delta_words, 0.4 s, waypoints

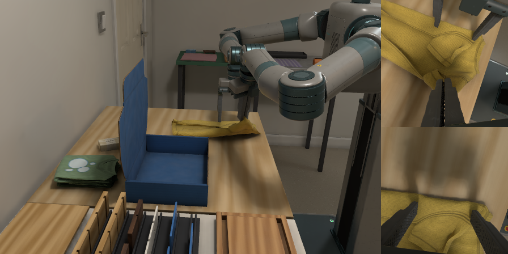R 188 527 1410, 0 100 0, 100 0 3, 99. L 199 454 1250, -1 92 39, 87 -18 45, 3. Base. Camera 557, 1 37 93, 100 -3 0

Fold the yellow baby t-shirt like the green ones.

R left 27 up 32 away 13 tipnear 4 close 17 L up 5 away 5 tipnear 1 open 1 B500500500
